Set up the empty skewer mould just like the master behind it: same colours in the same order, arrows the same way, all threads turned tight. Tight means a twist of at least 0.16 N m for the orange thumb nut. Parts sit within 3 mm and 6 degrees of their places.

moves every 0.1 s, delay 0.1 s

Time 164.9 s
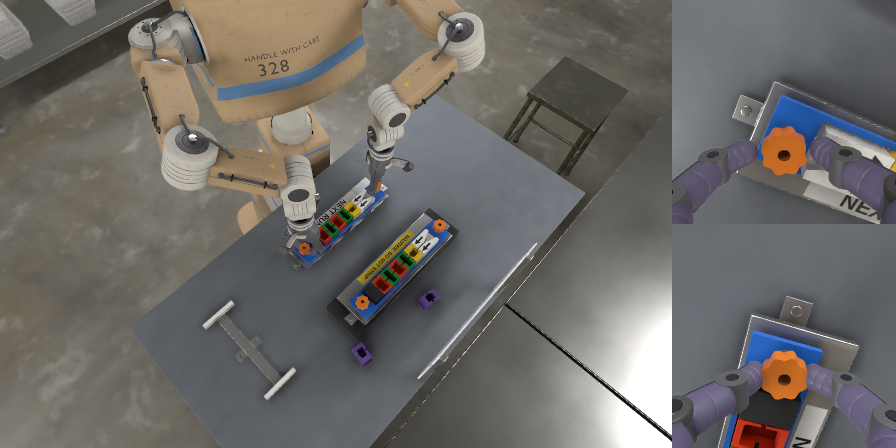C561 R482755370499600500427499569021t500481645i500519646e435660371 L531754418500600501487501401034t500525646i500475646e569657443

R498497500500557501500e502501501 L499499502500443500500e502507501
R498497500500558500500e500499500 L499499501500442500500
R498497500499557500500e501500500 L499499501500443499500
R498497501499558500500e501501501 L499499501500443499500e501505500
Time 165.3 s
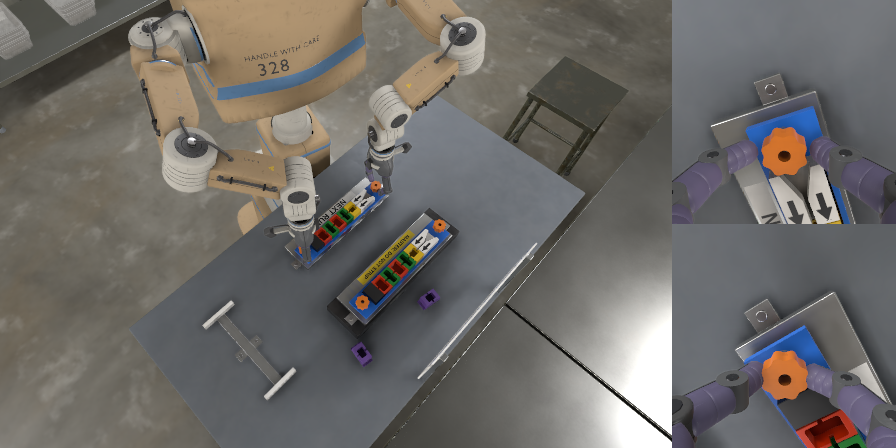C561 R482755369499600500502500600021t500482645i500519646e435661371 L531754418500600501565501424034t500525646i500475646e570661444

R498497501500557500500e503499500 L500499501500444500500e500498499
R498497501500557500500 L499498501500443500500
R498497501500557500500e502500501 L499498501500443499500e499499498
R498497501500557500500e501499500 L499498501500443499500
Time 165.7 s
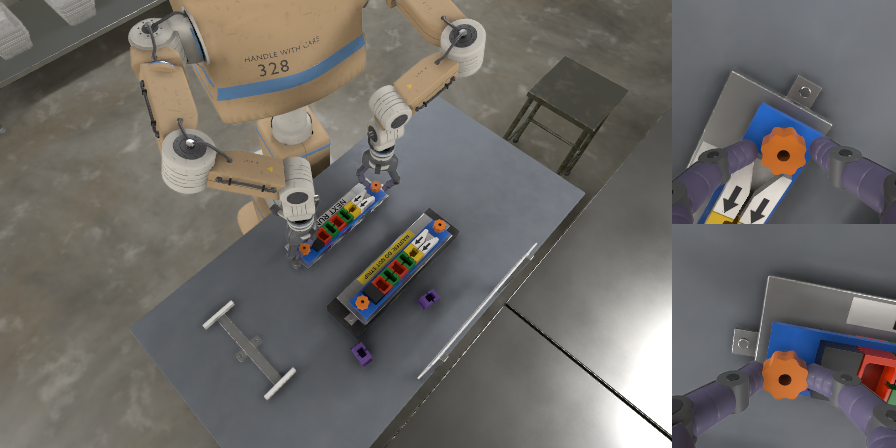C561 R482755369500600501582500557021t500482645i500519646e434661370 L531754417500600500600500507034t500525646i500475646e570661444

R499497501500556501500e503498501 L499499501500444500500e499499500
R499497501500556501500 L500500502500444500500e500500500
R499497501499558500500e500505500 L500498501500443500500e500501500
R499497501499558500500e500502500 L500498501500442500500e500500500
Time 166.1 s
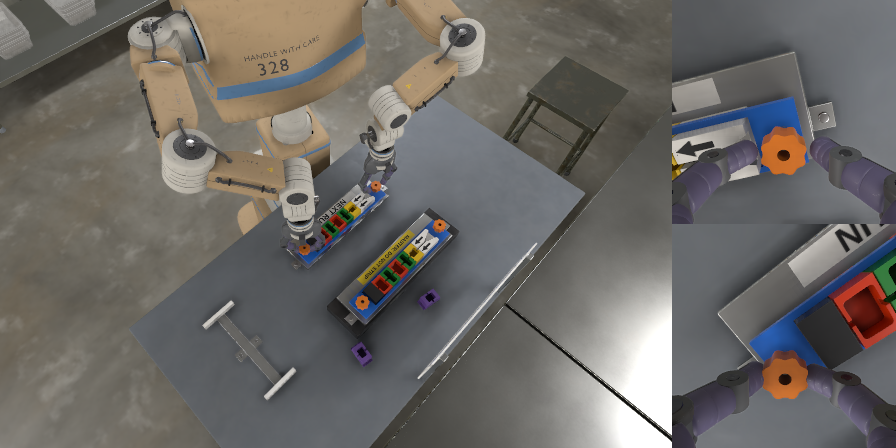C561 R482755369500600501599500489021t500482645i500519646e434662370 L531754418500600500571500570034t500525646i500475646e570661444

R499497501499558500500 L500499501500442499500
R499497501500557500500e502500501 L499499501500443499500e501505500
R499497501500557500500 L499499501500444500500e500501500
R500497501500553500500t500524489i500465481 L500498501500447500500t500495500i500505500
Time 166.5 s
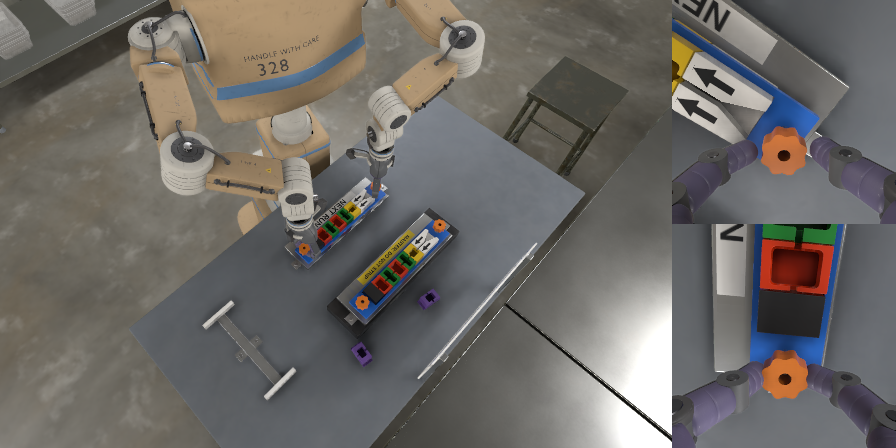C561 R482755370500600500558500418021t500482645i500519646e434663370 L531754418500600501495499600034t500525646i500475646e570662444

R500497500499534500500t500509497i500487496 L500498501499466500500
R500497500499514500500t500499500i500501500 L500499502500486500500
Rt500498499i500503500 Lt500501500i500505500
Rt500497499i500505500 Lt500494498i500509497
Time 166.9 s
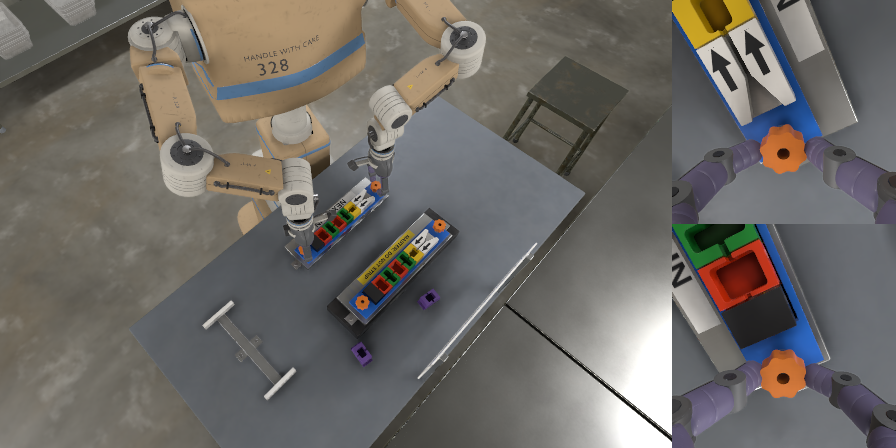C561 R482754369500600500530500405026t500478646i500520646e433664370 L531754418500600501464499593026t500522646i500479647e570663445

L499499501t500482493i500526489
R499498502 Lt500470485i500539477
Ri500501500 Lt500468483i500543473
R499499502500496500500 L499498501499504500500
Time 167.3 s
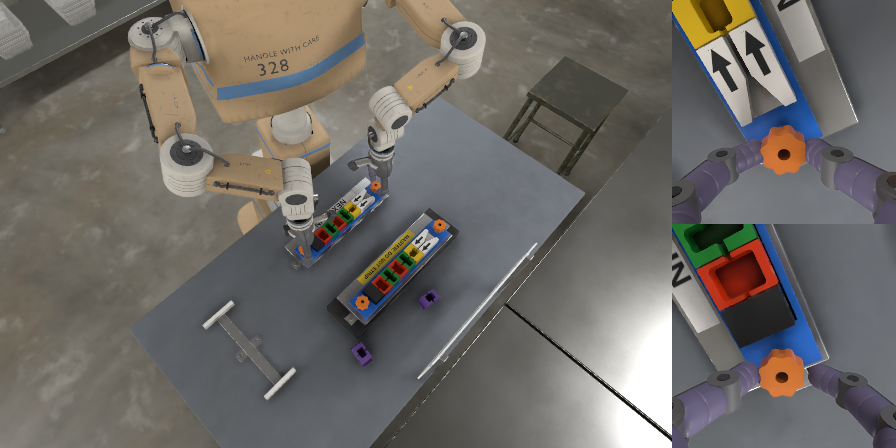C561 R482754369500600500530500405031t500476645i500524646e433664370 L531755418500600501465499594021t500519645i500481646e570663444

R499499502501477500500t500499501i500501500 L499498501499523500500e497493497
R499499502501456500500 L499498501500543500500t500470484
R499498501500446500500t500498501e505487501 L499498501500552500500
R500498501500444500500 L499498501500555500500
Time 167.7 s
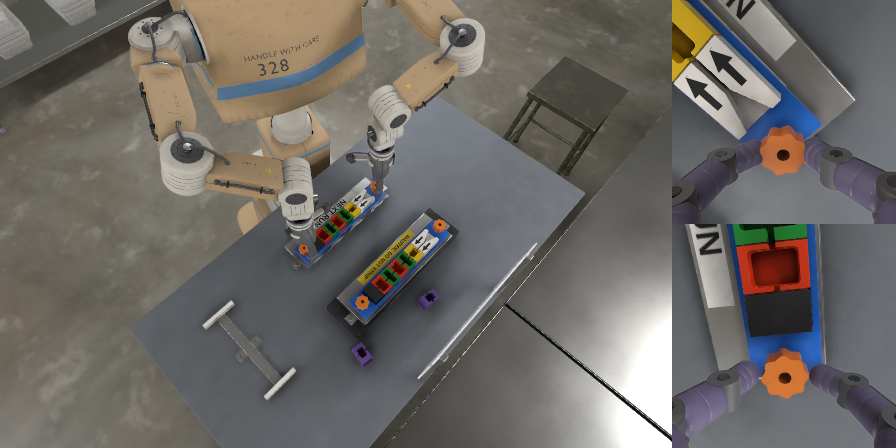C561 R482754369500600500580500441033t500475646i500525646e434661370 L531755418500600500524500597021t500519645i500481646e569660444

R500498501500443500500 L499498501500556501500
R499499501500443500500 L499498501500556501500e496488497
R499498501500443500500 L499498501500556500500
R499498502500443500500 L499498501500556500500
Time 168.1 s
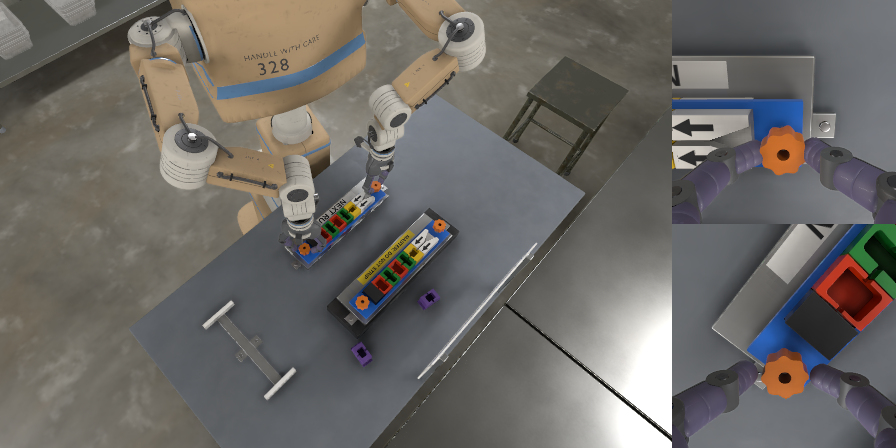C561 R482754369500600500600500510034t500474646i500525646e436657371 L531755418500600500582500557021t500519645i500481646e568655443

R499499501500444500500e508487503 L499497502500555500500
R499499501500443500500 L499498502500556500500
R499498502500444500500 L499498502500555500500e493488497
R499498502500444500500 L499497502500554501500
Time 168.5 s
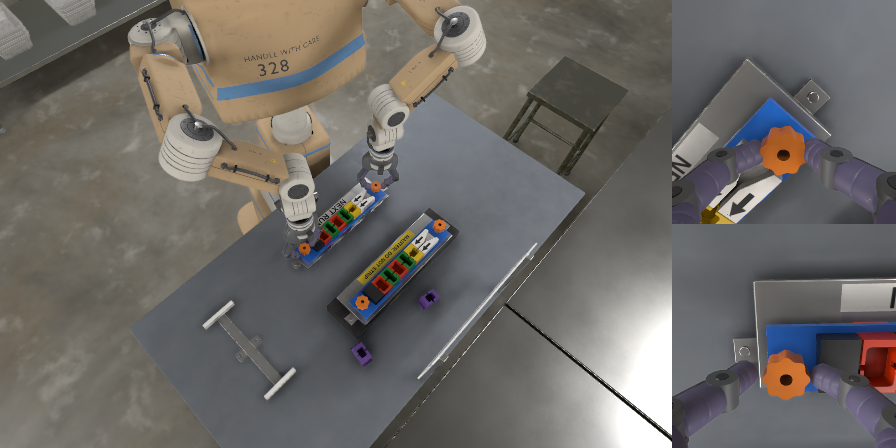C561 R482754370500600500552500586034t500474646i500525646e438651372 L531755417500600500595500470021t500519645i500481646e565650442

R499498501500444500500e504496502 L500497502500554501500
R500498501500444500500e502502501 L500498502500555500500
R500498501500444500500 L500498502500556500500e495495498
R499499501500444500500e502502501 L500497502500555500500
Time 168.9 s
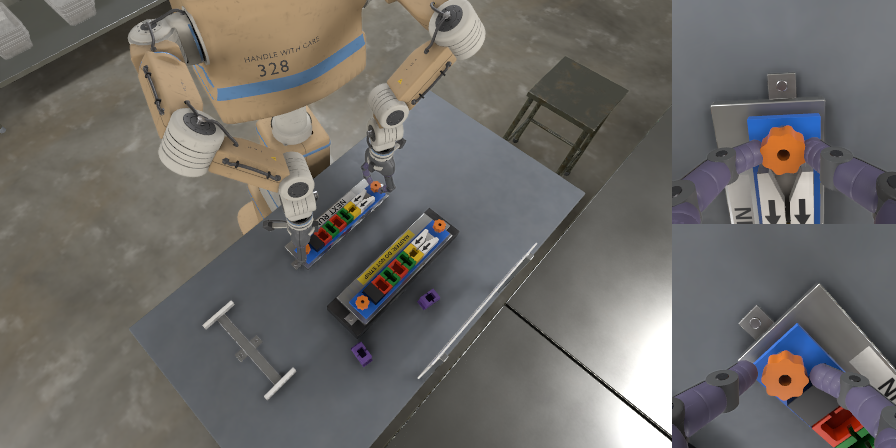C561 R482754369500600500473500596034t500474646i500525646e439649372 L531755417499600501544501410021t500519645i500481646e563647441

R500498501500443500500 L500497502500555500500e498500499
R499499502500443501500e503502501 L500497502500554500500
R500498501500443500500e501503500 L500498502500548500500e501501500
R499499502500443500500e499505499 L500497502500541500500
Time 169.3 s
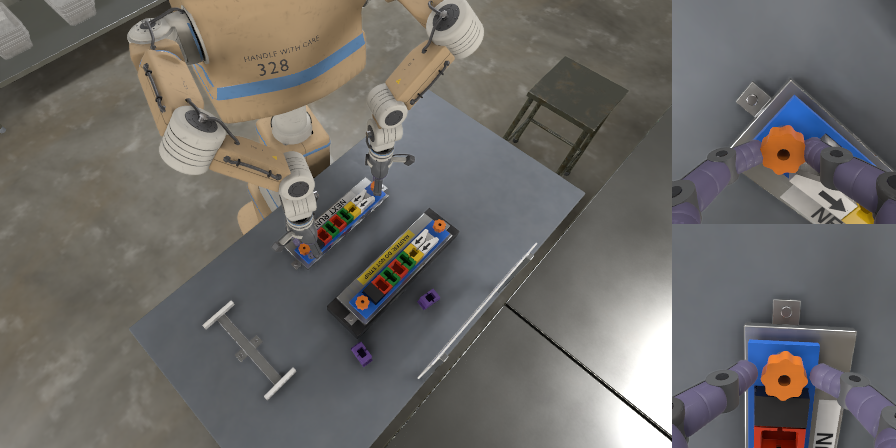C561 R482754369499600500415500553034t500474646i500525646e439650372 L530755418500600501479501402021t500519645i500481646e562646440

R499498501500444500500e499502499 L500497501500534500500
R499499501500443500500e501502500 L500497501500531501500e502501501
R500499501500443500500 L501497501500529501500e506504502
R500498502500444500500e501500500 L501497501500528500500
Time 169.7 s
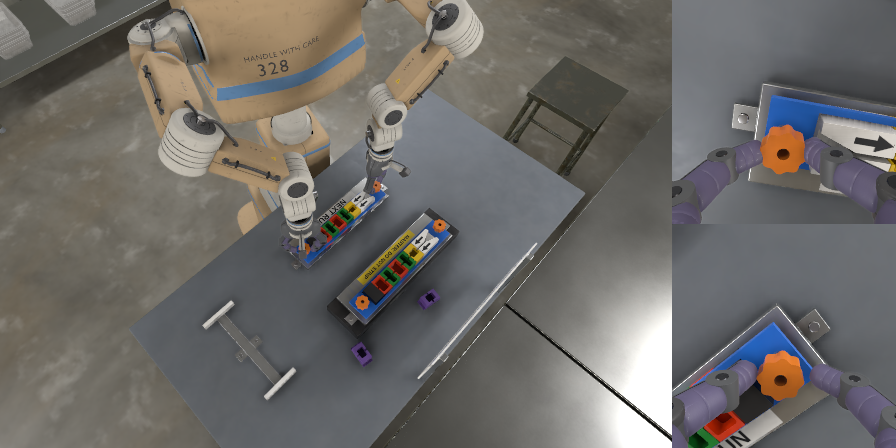C561 R482754369500600500403500474034t500474646i500525646e439649373 L531755418500600501437501422021t500519645i500481646e563646441

R500498502500444500500e499505499 L500497501499529500500
R499499501500444500500 L500497501499529500500e503503501
R500499501500444500500e504496502 L500497501500529500500
R500498501500443500500 L500497501500529500500
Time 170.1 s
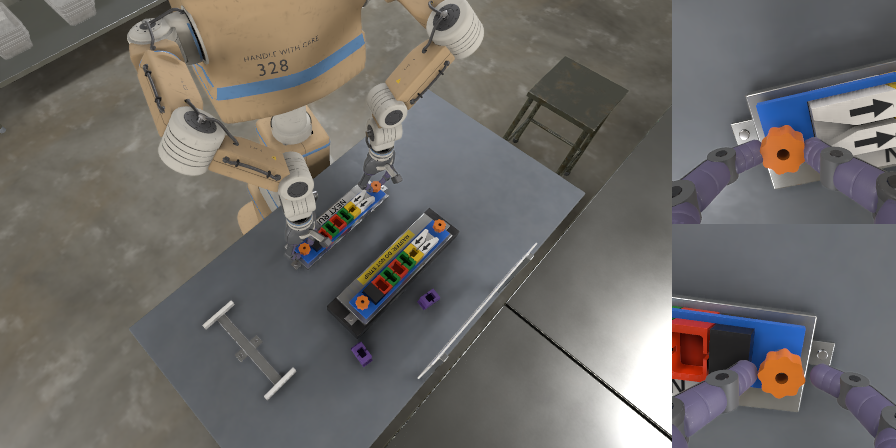C561 R482754369500600500454500411034t500474646i500525646e440649373 L531755418500600501411500454021t500519645i500481646e563647441

R499499501500444500500 L500497501500529500500
R499498501500446500500t500505500i500495500 L500497501500529500500e503500501
R500498501500466500500 L500497501500522500500
R500499501500508500500t500505500 L500499501500496500500e497498499
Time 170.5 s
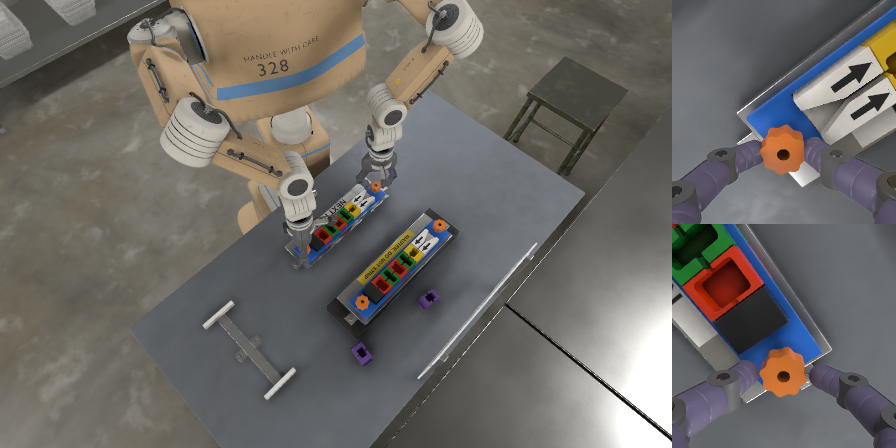C561 R482754369500600500521500402028t500478646i500522646e442645374 L531755418500600501401500490022t500519645i500481646e562647441

Rt500501500i500495500 Le497497499
Rt500502499i500498499
Rt500504499i500495499
hold
Rt500511496i500486495
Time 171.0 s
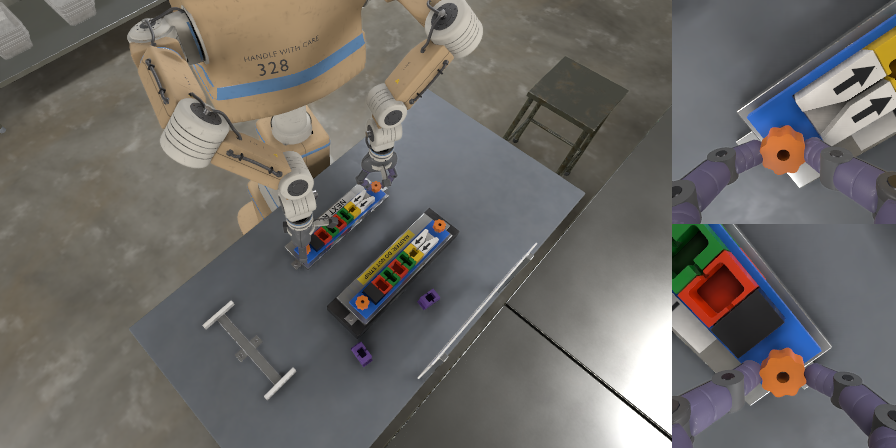C561 R482754369500600500505500400025t500479646i500520646e441646374 L531755418500600501402500480021t500519645i500481646e561646440

Rt500522490i500469485
R499499501500501500500t500532483i500456473
Rt500532483i500456473
R500498501500505500500i500457473
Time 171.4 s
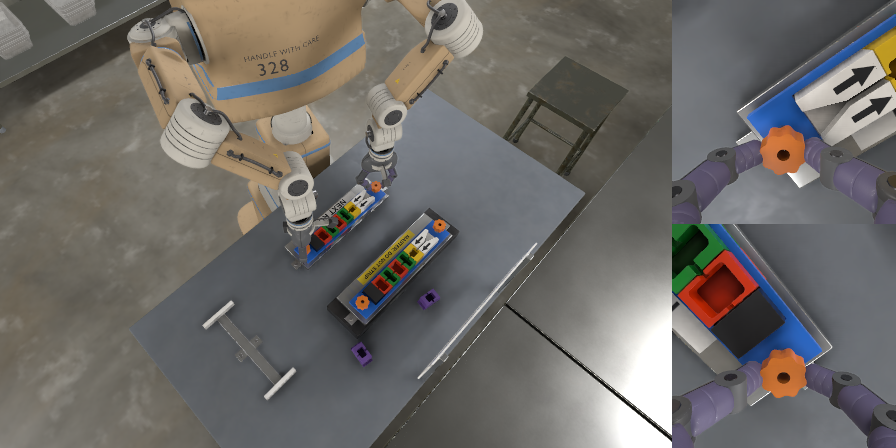C561 R482755370500600500504500400021t500481645i500519646e441646374 L531755418500600501402500480021t500519645i500481646e561646440

R500498501500522500500
R500498501499541500500
R500498501499552500500
R500498500500555500500
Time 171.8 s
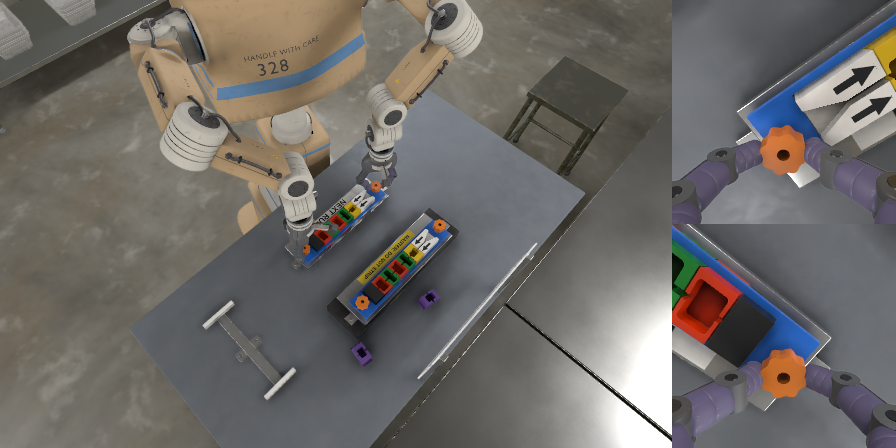C561 R482755370500600500465499406021t500481645i500519646e440649373 L531755418500600501402500480021t500519645i500481646e561646440

R500498500500555500500
R500498500499554500500
R500498500499555500500
R499498500500555500500
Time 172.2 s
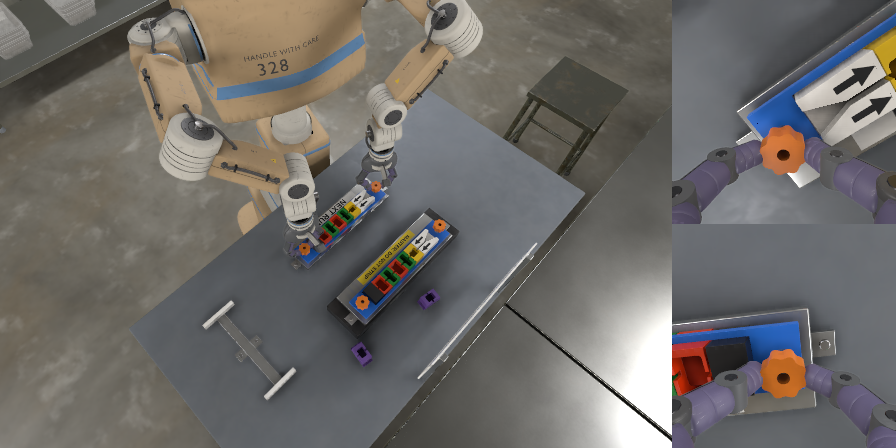C561 R482755370499600500409499459021t500481645i500519646e437655371 L531755418500600501402500480021t500519645i500481646e561646440

R499498500500555500500
R499498499499554500500
R499498499499555500500
R499498499500555500500
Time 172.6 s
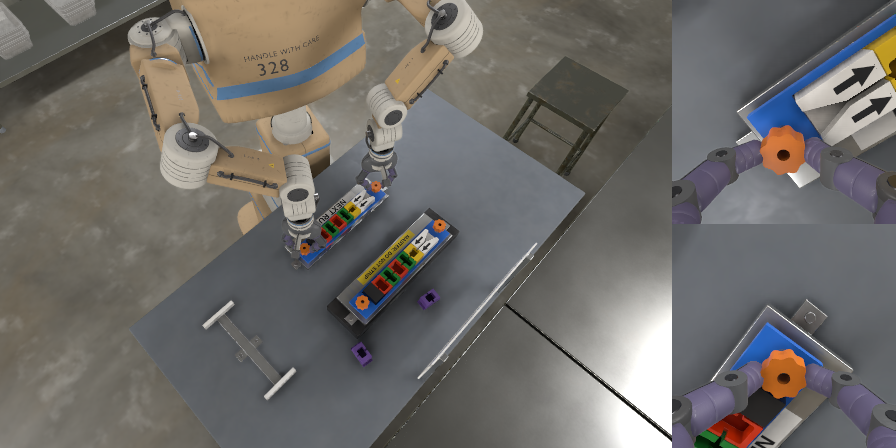C561 R482755370500600500407500537021t500481645i500519646e435660371 L531755418500600501402500480021t500519645i500481646e561646440

R498497500500554501500e501506500
R498497500499554501500e502499501
R498498500499555501500e503497501
R498498500500555500500e502498500
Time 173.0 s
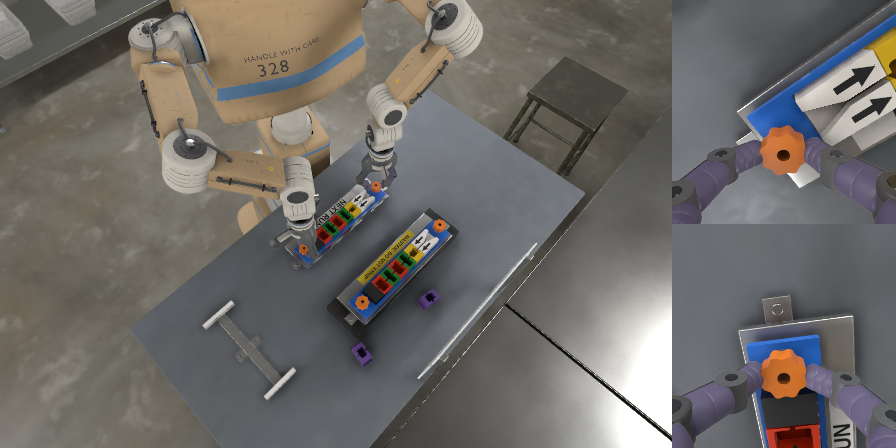C561 R482755370500600500460500592021t500481645i500519646e435661371 L531755418500600501402500480021t500519645i500481646e561646440

R498497500500555500500
R497497500500555500500e500504499
R497497501500554500500
R498497501500554500500e500500500
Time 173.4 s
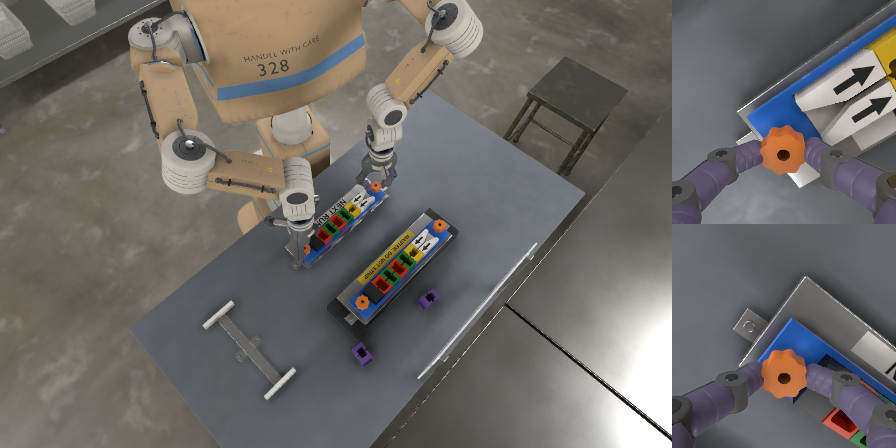C561 R482755369500600501538499592021t500481645i500519646e434662370 L531755418500600501402500480021t500519645i500481646e561646440

R498497501500548501500e503498501
R498497501500541501500
R498497502500536500500e500501500
R498497502500530500500e502496500
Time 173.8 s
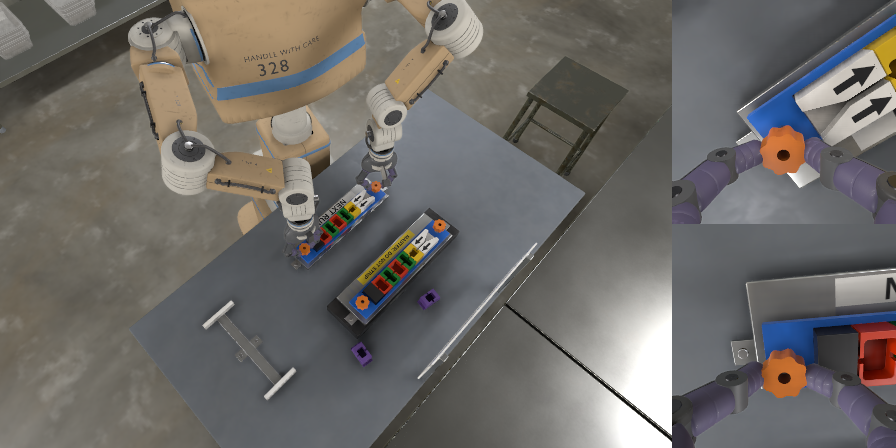C561 R482755369500600501587500549021t500481645i500519646e434663370 L531755418500600501402500480021t500519645i500481646e561646440

R498497502500521500500
R499498501500495500500
hold
hold
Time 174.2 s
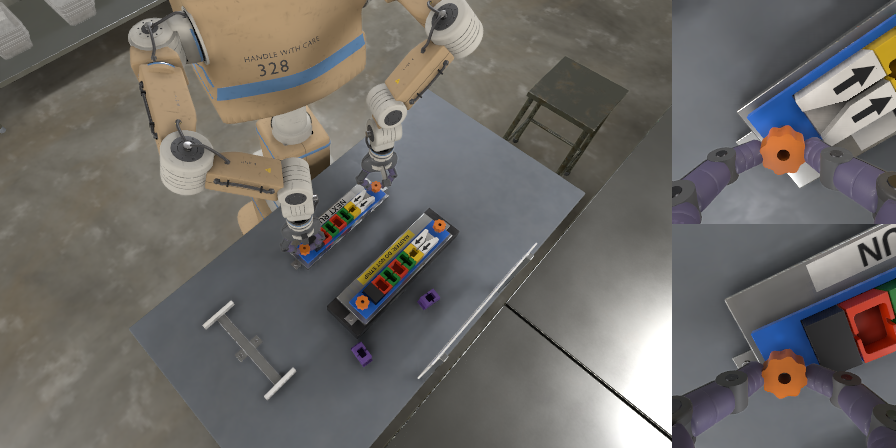C561 R482755369501600501592499539021t500481645i500519646e434661370 L531755418500600501402500480021t500519645i500481646e561646440

hold
Rt500530484i500456472
R499498502500501500500 L500498501500502500500
R499498502500507500500 L500498501500508500500e501503500
R499498502500514500500 L500499501500513500500e505506501
